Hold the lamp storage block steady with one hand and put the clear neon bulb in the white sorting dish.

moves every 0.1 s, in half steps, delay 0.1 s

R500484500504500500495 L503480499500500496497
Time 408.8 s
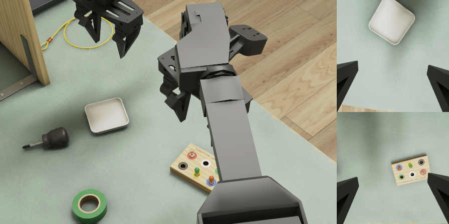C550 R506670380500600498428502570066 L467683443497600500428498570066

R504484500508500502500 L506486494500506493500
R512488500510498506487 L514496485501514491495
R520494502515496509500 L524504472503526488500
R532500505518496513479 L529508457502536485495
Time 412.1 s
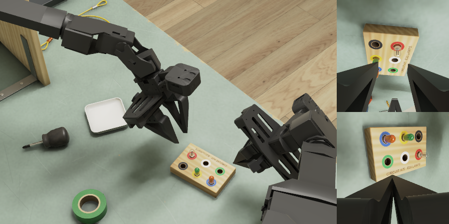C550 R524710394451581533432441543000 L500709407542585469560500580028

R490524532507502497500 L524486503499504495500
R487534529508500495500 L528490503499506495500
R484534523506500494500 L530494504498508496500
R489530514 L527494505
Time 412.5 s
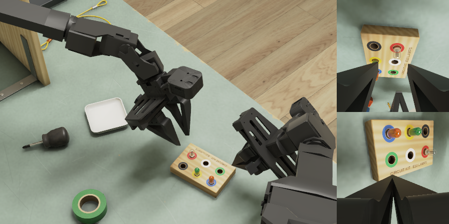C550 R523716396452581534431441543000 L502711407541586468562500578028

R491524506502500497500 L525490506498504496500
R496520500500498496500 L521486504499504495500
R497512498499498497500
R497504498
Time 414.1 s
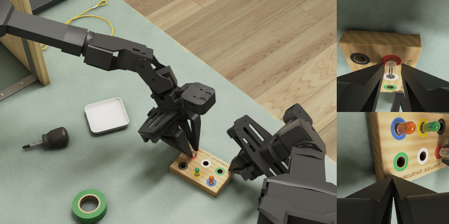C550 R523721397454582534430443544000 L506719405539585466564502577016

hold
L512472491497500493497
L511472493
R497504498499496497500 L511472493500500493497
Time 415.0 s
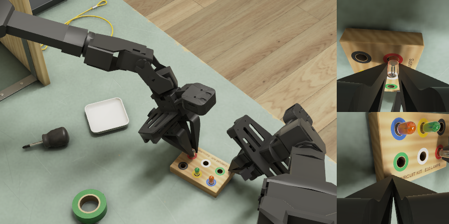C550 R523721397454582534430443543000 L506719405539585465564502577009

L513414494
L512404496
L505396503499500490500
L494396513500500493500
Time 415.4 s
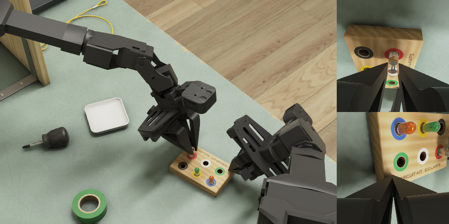C550 R523721397454582534430443543000 L506715405538586466564502577009

L476400528505500499500
L455404543510498503500
L432418562517498510500
L414432572519498514500
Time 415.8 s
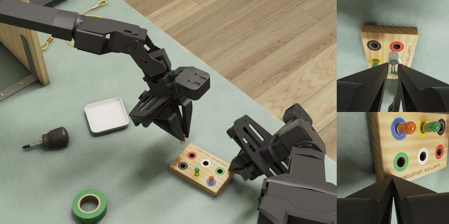C550 R523721397454582534430443543000 L499708409533590470565502576009

L406444578522498518500
L400454580521498520500
L400466580523498521500
L398476579523498521500
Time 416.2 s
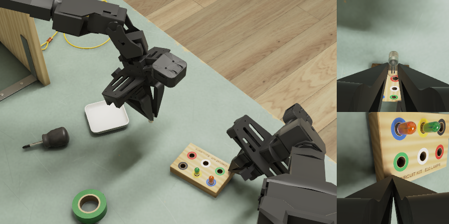C550 R523721397454582534430443543000 L483706420519596482565502576009

L398488576523500521500
L399496574523500521500
L414502565520500517500
L433508553518500513500
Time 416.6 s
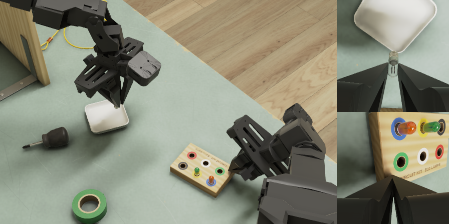C550 R523721397454582534430443543000 L467709431504600494565502576009

L457520532513500510500
L474528517509500508500
L489520507507500504500
L496512502503500502500
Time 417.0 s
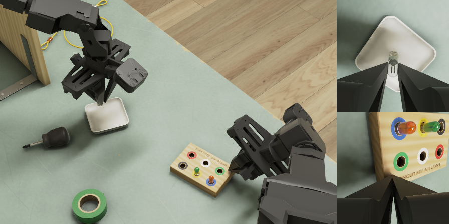C550 R523721397454582534430443543000 L461714435498600499565502576009

hold
hold
L504504493
L507512492499500497500
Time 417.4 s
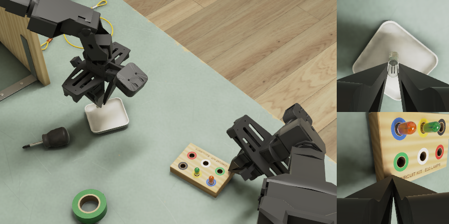C550 R523721397454582534430443543000 L460715435497600500565502576009

L510518492
L508518491498500496500
L507514492
L506508494
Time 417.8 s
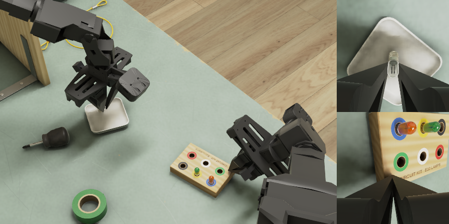C550 R523721397454582534430443543000 L461719435497600500565502576009

L505504496
L505500496498500499509
hold
hold
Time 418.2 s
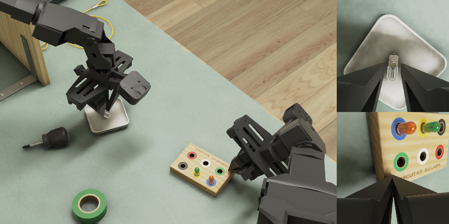C550 R523721397454582534430443543000 L461721435497600499565503576018

hold
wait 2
R507470504504500498500 L513460498500500493500
R515436509508502498510 L518430497498500487504
R521406504510502499508 L518398497
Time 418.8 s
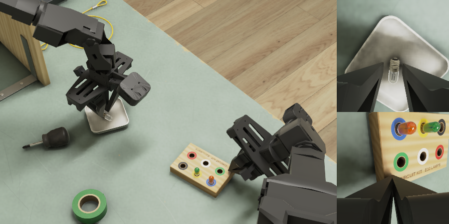C550 R523720396454582533430443544002 L461721434495600499565503576018

R527382498511502497522 L514374497499500486515
R532372489 L505368496
R532376478509502496534 L497370498500500488526
R531378472 L492372498
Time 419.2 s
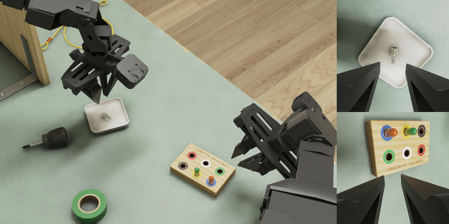C550 R526707394454582534430443543024 L460706435497600499565502576033

R530384469509502496525 L489374498499500490517
R527396472 L489384498
R522410476508502498500 L492400498
R516432486 L497422498
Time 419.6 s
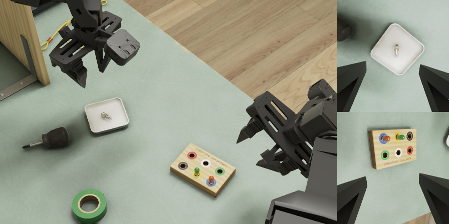C550 R529695388454582534430443543049 L458693435497600499565502576050

hold
hold
hold
hold
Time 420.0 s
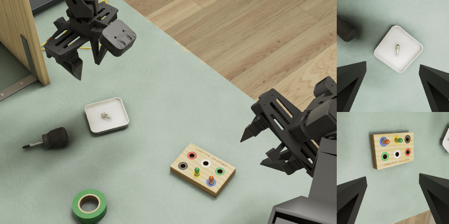C550 R530693387454582534430443543049 L457690435497600499565502576050

hold
hold
hold
hold
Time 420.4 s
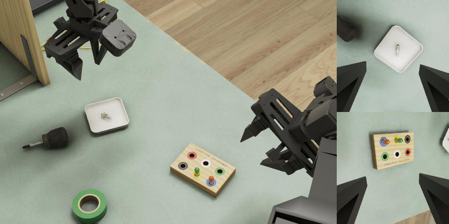C550 R530693387454582534430443543049 L457690435497600499565502576050

hold
hold
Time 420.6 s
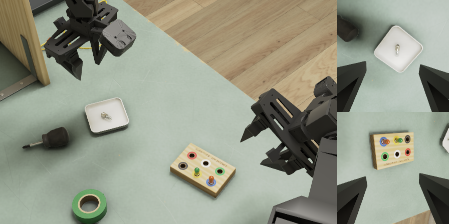C550 R530693387454582534430443543049 L457690435497600499565502576050

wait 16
L507466497
done
